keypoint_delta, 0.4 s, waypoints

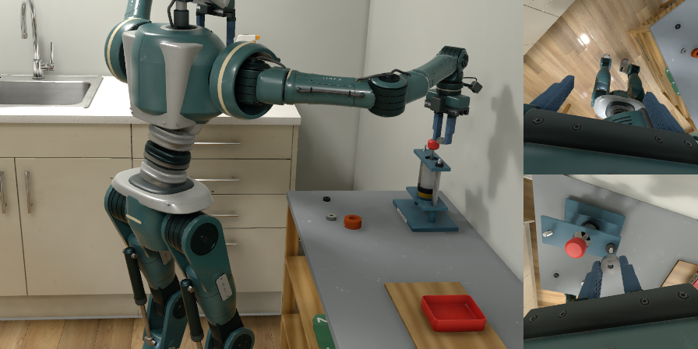R 497 548 1755, 0 100 -1, 56 -1 -83, 28. L -119 356 1991, 0 100 0, 72 0 -69, 110. Base. Camera 1626, 1 36 93, 100 -4 0

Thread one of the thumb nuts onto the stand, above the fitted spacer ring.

R500541499517499479486500525 L500500500 B500500500
